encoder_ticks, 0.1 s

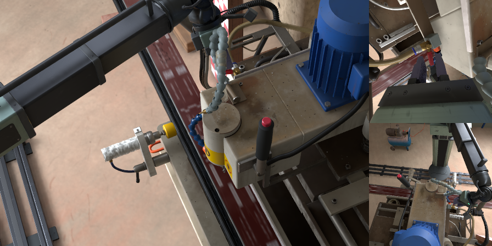R joints -18 163 163 -30 -92 29, 766 129 1163, 13 -49 -86, -24 -86 45, 23. Torso joints 851. Base. Camera 414 -734 2308, 15 54 -83, 93 -37 -8
1848,163,163,1702,1006,2377,23,851,0,0,2048

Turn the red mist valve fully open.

1860,163,163,1737,1011,2373,23,851,0,0,2048
